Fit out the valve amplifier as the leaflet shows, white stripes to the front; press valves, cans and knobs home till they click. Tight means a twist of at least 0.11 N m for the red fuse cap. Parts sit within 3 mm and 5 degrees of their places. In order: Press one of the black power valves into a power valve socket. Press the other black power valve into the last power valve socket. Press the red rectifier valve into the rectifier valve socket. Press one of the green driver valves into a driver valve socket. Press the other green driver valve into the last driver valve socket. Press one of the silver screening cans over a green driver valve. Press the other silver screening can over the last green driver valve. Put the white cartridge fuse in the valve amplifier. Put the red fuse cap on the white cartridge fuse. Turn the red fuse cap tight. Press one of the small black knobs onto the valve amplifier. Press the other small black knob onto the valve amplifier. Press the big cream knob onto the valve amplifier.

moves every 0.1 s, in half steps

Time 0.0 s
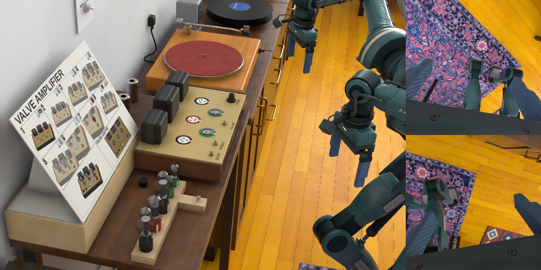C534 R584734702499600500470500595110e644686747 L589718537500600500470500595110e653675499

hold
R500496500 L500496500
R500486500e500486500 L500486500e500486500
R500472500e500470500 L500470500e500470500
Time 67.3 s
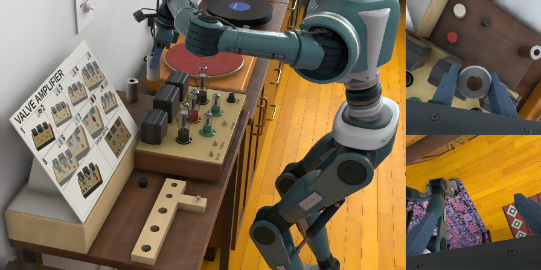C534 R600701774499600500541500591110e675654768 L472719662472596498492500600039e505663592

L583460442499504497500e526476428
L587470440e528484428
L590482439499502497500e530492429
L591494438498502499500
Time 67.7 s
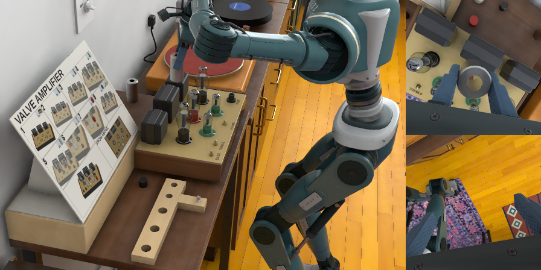C534 R600701774499600500541500591110e675654768 L490713649472596498494500600039e511660577

L590510439498504499500
L586528442
L576548447501502498500
L566566455
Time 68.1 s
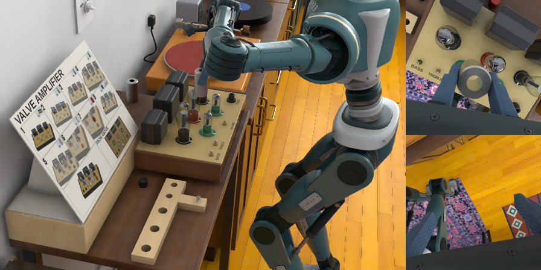C534 R601701774499600500541500591110e675654768 L505718639472596499496500600039e517664564

L543570471499502497500
L522568485
L507564497e495516504
L503560499
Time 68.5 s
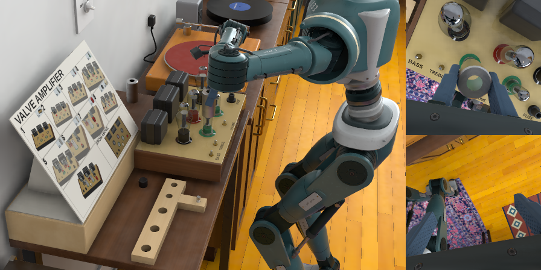C534 R600701774499600500541500591110e675654768 L511734635473596499497500600039e518670561

L500554500
L500552500
L500542500
L500528500
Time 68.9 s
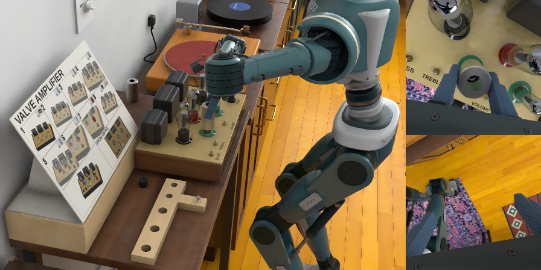C534 R600701774499600500541500591110e675654768 L511744635473596499497500600039e517674563

L500512500
hold
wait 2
L500502500
L501506498
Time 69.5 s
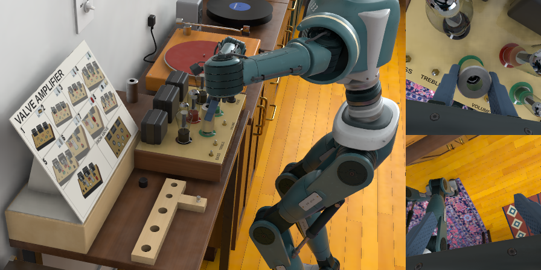C534 R600701774499600500541500591110e675654768 L511745635473596499497500600039e517675563

L501510498
L500512500
L500512500
L500512500
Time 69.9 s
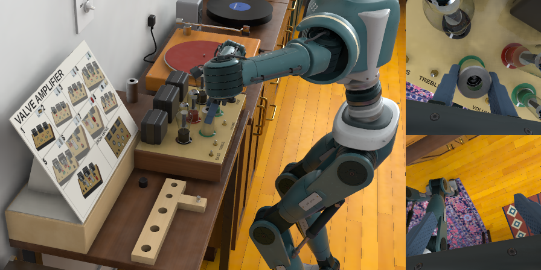C534 R600701774499600500541500591110e675654768 L511748635473596499497500600039e517676563

L500510500
L500510500
L500516500
L500518500
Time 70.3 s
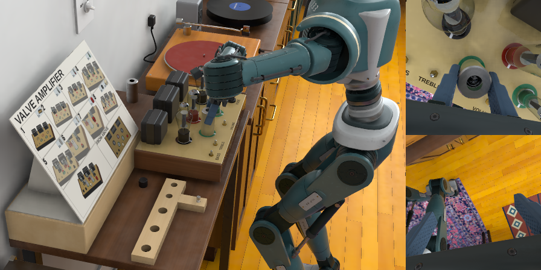C534 R601701774499600500541500591110e675654768 L511748635472596499497500600039e516676563

L500516500
L500512500
L500508500
L500504500
L500500500
L500498500
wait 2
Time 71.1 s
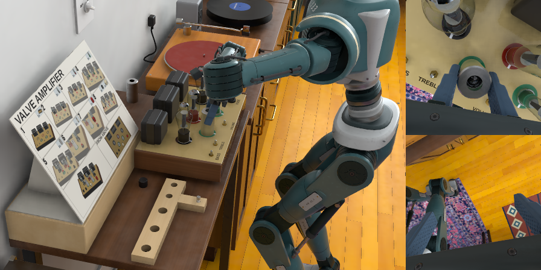C534 R600701774499600500541500591110e675654768 L511748635472596499497500600039e517676563

L500498500500500500510
L500500500500500500517
hold
hold
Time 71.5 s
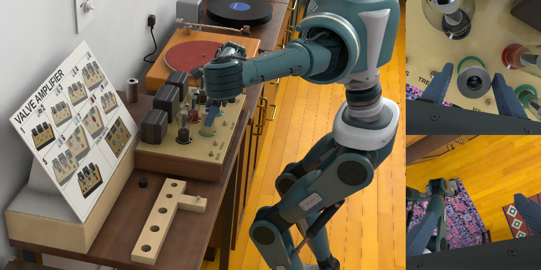C534 R600701774499600500541500591110e675654768 L511748635472596499497500600056e517676563

hold
hold
hold
L500468500
L499436502
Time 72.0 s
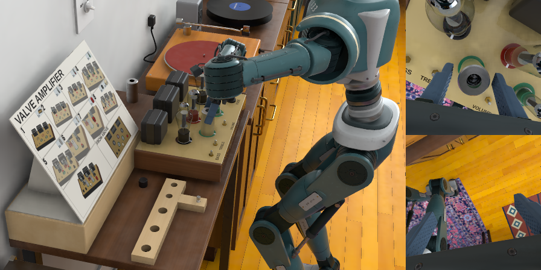C534 R600701774499600500541500591110e675654768 L511746635472596499497500600056e517676563

L492414504e508460491
L481408507499500502500e506458499
L462408514499502504500e502462504
L444418523e495468516
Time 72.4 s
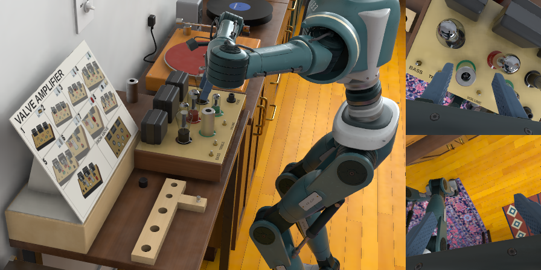C534 R601702774499600500541500591110e675654768 L507727636471596499497500600056e518668562

L430446545499502504500e477470542
L422474564498502506500e463478564
L423498577500504507500e460488576
L426512580500502507500e462494580
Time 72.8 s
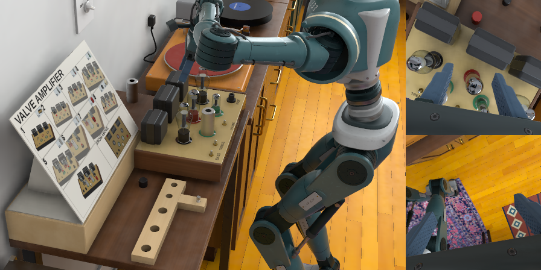C534 R600701774499600500541500591110e675654768 L490720650467594499499500600056e512663573

L429520583500502507500e464502584
L430524585500504507500e468506585
L430528585502504508500e473512588
L433532583502502508500e479516587
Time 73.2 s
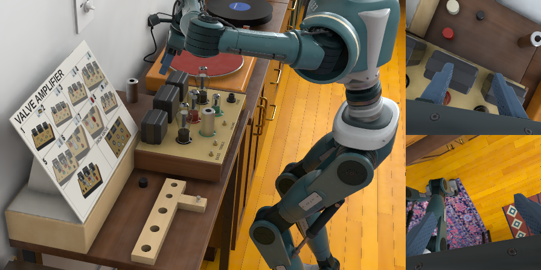C534 R600701774499600500541500591110e675654768 L475725668463593500501501600056e505664592

L435534584502502508500e483520587
L437536585502504508500e488524591
L440540585500504507500e495528592
L442546584500504507500
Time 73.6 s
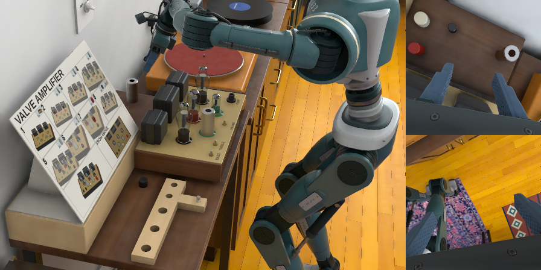C534 R600701774499600500541500591110e675654768 L462732686459591501503501600056e503668611

L448552583502504508500
L457562580502502508500
L472574572500502507500
L485580562
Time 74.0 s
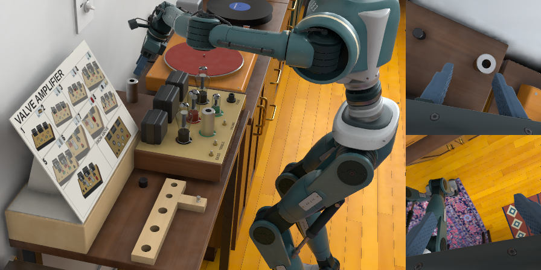C534 R600701774499600500541500591110e675654768 L455746702456590501504501600056e505678630

L495568544501502506500
L497548529
L498526513
hold
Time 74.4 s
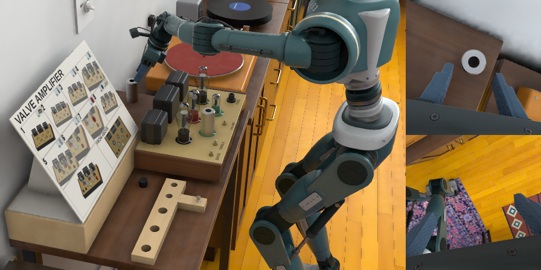C534 R600701774499600500541500591110e675654768 L454754707454589502505500600056e509686639

hold
hold
L486506500
L471516500500502500500
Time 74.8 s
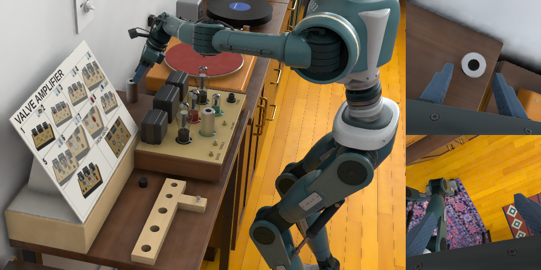C534 R601701774499600500541500591110e675654768 L453754707454589502505500600056e509687640

L471536500
L478550500
L490550501501500503500
L497536501
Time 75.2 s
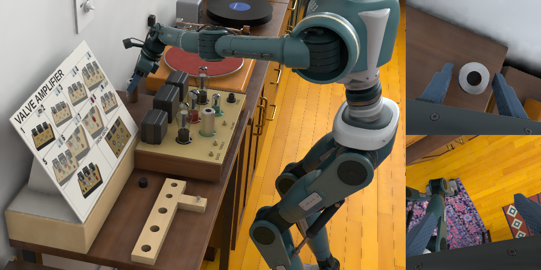C534 R600701774499600500541500591110e675654768 L448764707453588502506500600056e513694645

L498518499
hold
L500500500
L502500501500500500460
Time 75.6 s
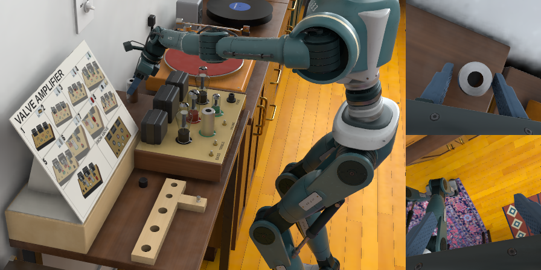C534 R600701774499600500541500591110e675654768 L448766707453588503506500600056e514695645

L500500500500500500460
L500500500500500500460
L500500500500500500460
L500500500500500500490
L500500500500500500490
L500500500500500500490
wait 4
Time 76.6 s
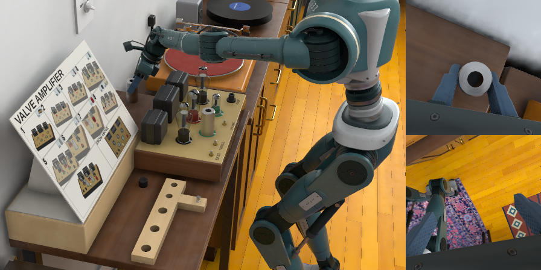C534 R600701774499600500541500591110e675654768 L448766707453588503506500600039e514695645

L500494500
L500484500e494482494
L499462497e485468486
L503440492500502500500e475454472
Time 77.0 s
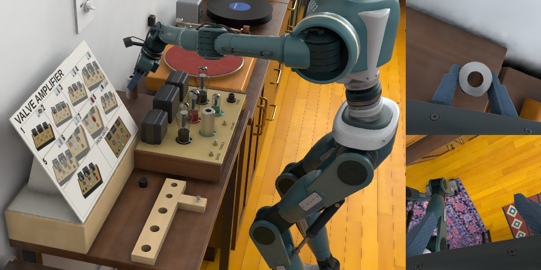C534 R600701774499600500541500591110e675654768 L448762707453588503506500600039e512692644

L506418480
L513406470501502498500
L521406457499504497500
L534414448
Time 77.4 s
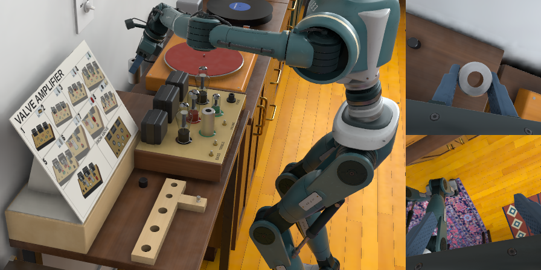C534 R600701774499600500541500591110e675654768 L451744701453588504508500600039e506679631

L549426444500504500500e482438414
L563436444500504500500
L574446441498504499500
L579454442498506499500
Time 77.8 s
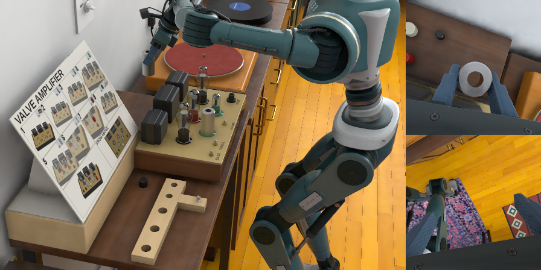C534 R600701774499600500541500591110e675654768 L466728688453588506512500599039e503668613

L582458444499506497500e506464430
L584460445499504497500
L587464444498504499500
L588466446498506499500
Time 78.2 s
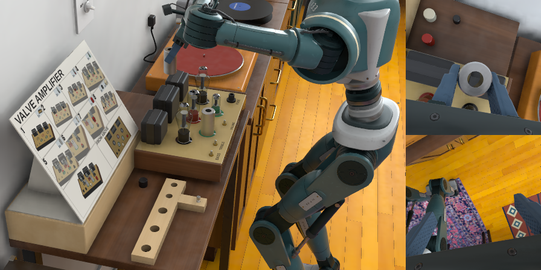C534 R600701774499600500541500591110e675654768 L483720676453588508516500599039e505661599

L590470447498506499500e514478449
L592476448498504499500e514478457
L596488453500504500500e511484464
L596502460501506498500e508492477
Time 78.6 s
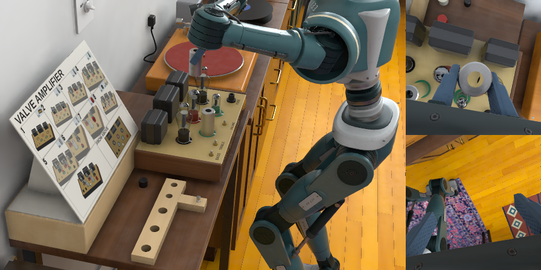C534 R600701774499600500541500591110e675654768 L503716665453588510520500598039e507657589

L587532476
L573558491498504499500
L550568500
L529564503
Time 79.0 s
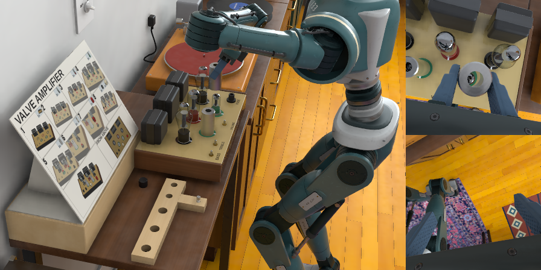C534 R600701774499600500541500591110e675654768 L516728663454588510522501598039e506661593

L513560502
L504560501e492532516
L500558500e492528509
L500552500500502500500
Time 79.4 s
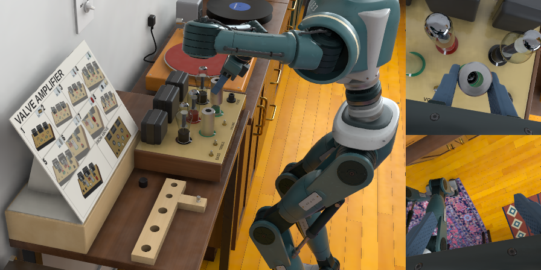C534 R600701774499600500541500591110e675654768 L517740663454588510522500597039e504668597

L501540498
L501526498
L500512500
hold
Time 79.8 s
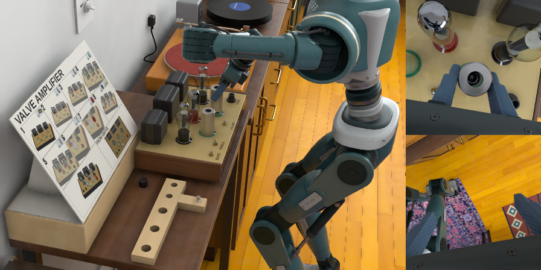C534 R600701774499600500541500591110e675654768 L517745663454588510523500597039e503672598

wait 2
L500502500
L500506500
L500510500
L500510500
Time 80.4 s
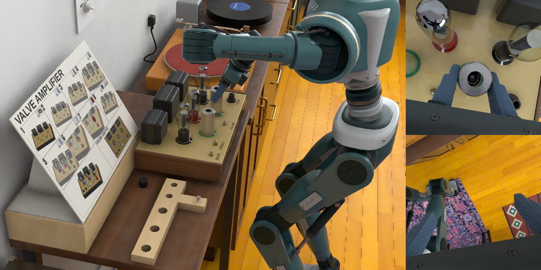C534 R600701774499600500541500591110e675654768 L517746663454588510523501597039e503673598

L500510500
L502512501
L502512501
L500510500
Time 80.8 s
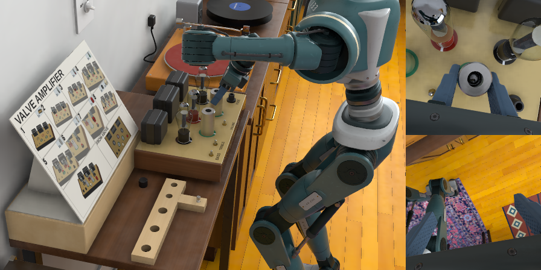C534 R600701774499600500541500591110e675654768 L517748663454588510523501597039e503674599

L500514500
L500518500
hold
L500514500
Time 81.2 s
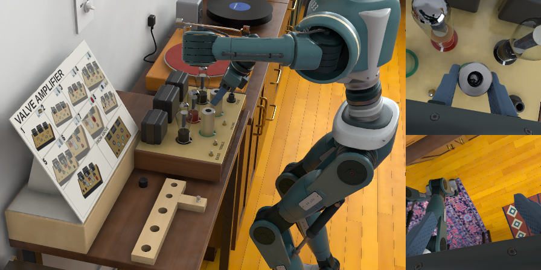C534 R601701774499600500541500591110e675654768 L517748663453588510523501597039e503675599

L500510500
L500506500
L502502501
L502500501
L502498501
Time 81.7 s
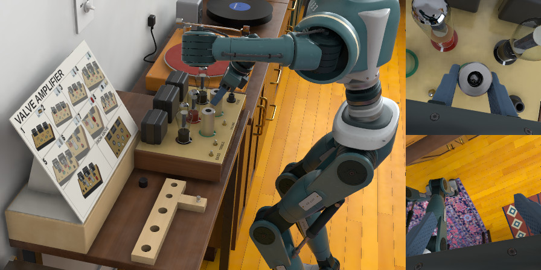C534 R600701774499600500541500591110e675654768 L517748663453588510523501597039e503675599

hold
hold
L502498501499500497517
hold
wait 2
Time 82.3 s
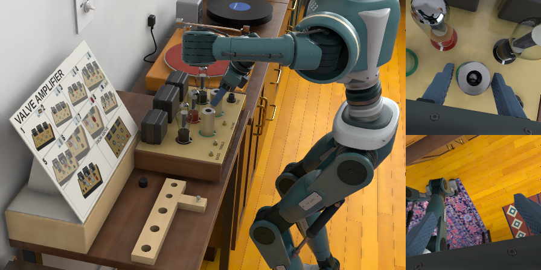C534 R601701774499600500541500591110e675654768 L517748663454588510523500597056e503674599

hold
hold
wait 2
L500468500e502470497
L498434499500500500468
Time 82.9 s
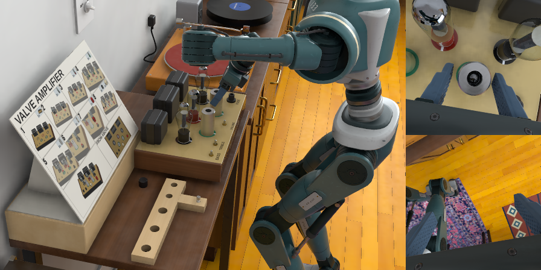C534 R600701774500600500541500591110e675654768 L517746663454588510523500597056e503672599

L497410493501500498500
L495408485501500496500
L486410467497500493500
L477418447497500491500
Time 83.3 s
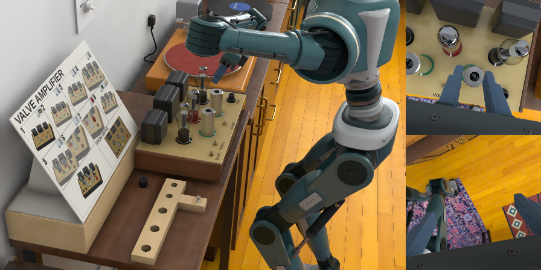C534 R600701774499600500541500591110e675654768 L516727660457590510523500597024e507662588

L470438425498500489500
L467460409497500486500e562508373
L465482400495500485500e569524380
L469496398495500485500
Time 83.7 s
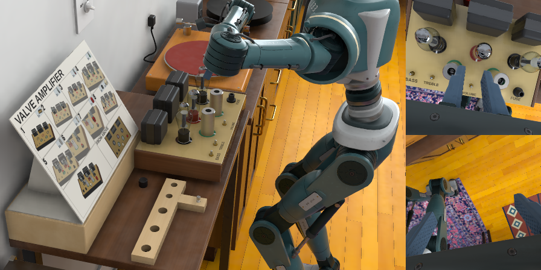C534 R600701774499600500541500591110e675654768 L510717645464593509523499597024e519663563

L474508394496500488500
L478518392496500488500
L484528394495498485500
L486534397495498485500
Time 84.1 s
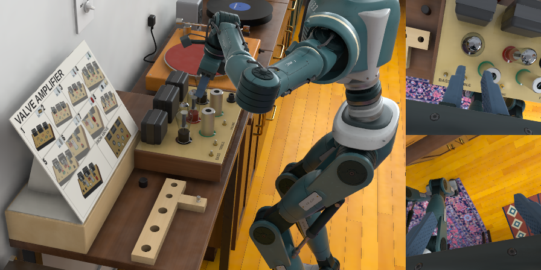C534 R600701774499600500541500591110e675654768 L505720623474596507523499597024e537674544

L490540398494500487500
L494546400496500488500
L497552402496500488500e576536471
L501558407496500488500e570532477
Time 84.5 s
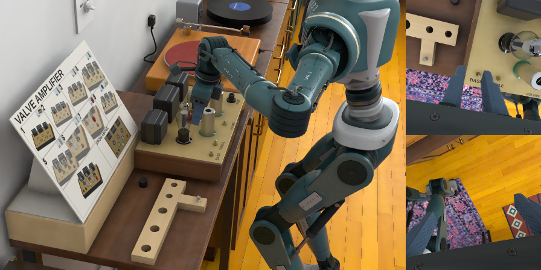C534 R600701774499600500541500591110e675654768 L503730599485599504523499597024e554682535

L503564411496500488500e560526485
L507568416496500488500
L509574420495500489500
L511578426497500491500
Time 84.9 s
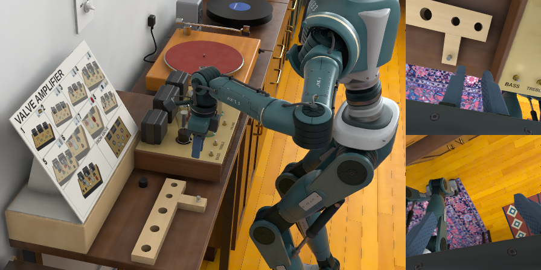C534 R600701774499600500541500591110e675654768 L504744581494600502523499597024e566686532

L510584434497500491500
L508584448497500493500e511502498
L505570467498500496500
L503548485499500497500
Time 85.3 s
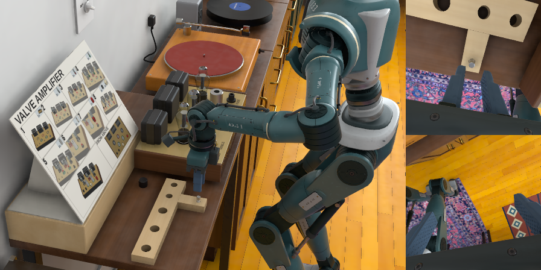C534 R600701774499600500541500591110e675654768 L506761570499600501523499597024e568686532

L501524496
L500508500
hold
hold
L500500500
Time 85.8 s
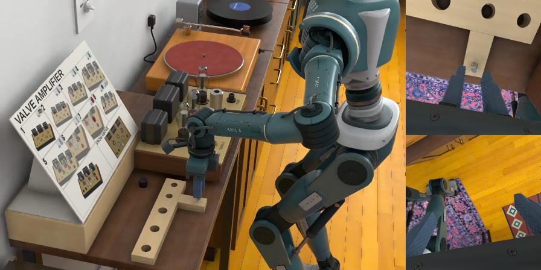C534 R600701774499600500541500591110e675654768 L506764569500600501523499597024e567685532

hold
L500506500
L501518503500498500500
L501528503
L501528503e482488502
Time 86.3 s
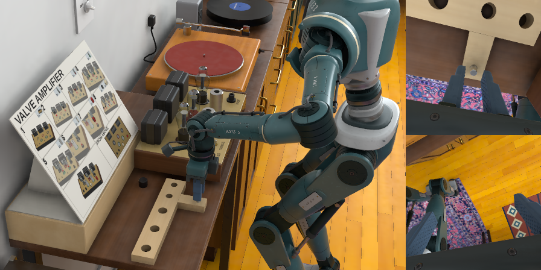C534 R600701774499600500541500591110e675654768 L506767570500600500522500597024e565685532

L500520500e487488501
L500508500
hold
hold
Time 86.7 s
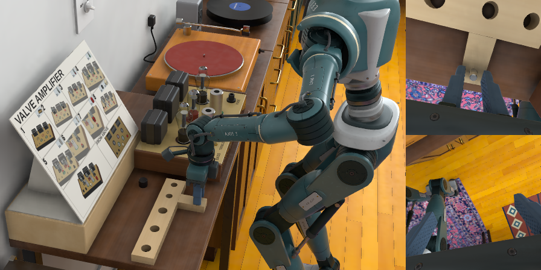C534 R600701774499600500541500591110e675654768 L506770570500600500522500598024e563684533

L500500500498500499476
hold
L500500500
hold
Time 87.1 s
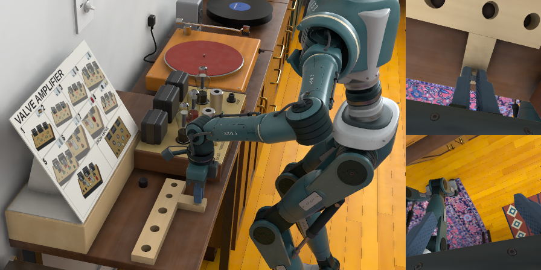C534 R600701774499600500541500591110e675654768 L506770570500600500522500598009e563683533

hold
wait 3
L500472500
L499446504
L505430525
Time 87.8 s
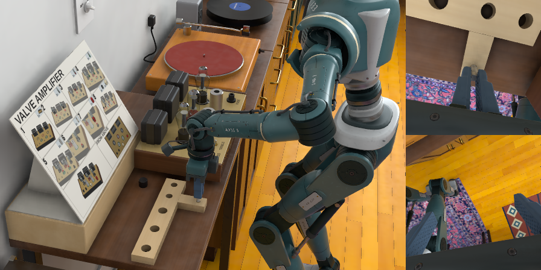C534 R600701774499600500541500591110e675654768 L506765570500600500522500598009e565684532

L511428548
L515428568500500500500
L517432580
L518434586e457500510
